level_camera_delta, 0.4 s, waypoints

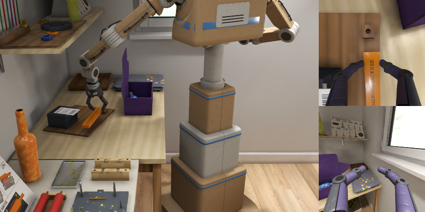R 298 448 2169, -90 -2 45, 45 0 90, 28, tips 0 -23 146, 0 22 147. L -335 760 1711, 6 97 23, 97 0 -22, 34, tips 0 25 146, 0 -25 146. Base. Camera 833, 0 40 92, 100 1 0

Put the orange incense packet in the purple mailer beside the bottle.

R500499499500500500499t500500500i500500500 L620467417503458502486t500487496i500520493 B500500500
